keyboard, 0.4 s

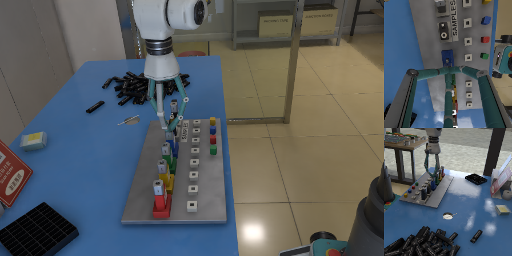R -89 432 688, -1 100 0, 78 1 -63, 0, tips 0 -3 198, 4 4 198, -4 4 198. Base. Camera 538, -3 54 84, 100 6 0

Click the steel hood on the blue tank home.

> a5 r23 s32 z22
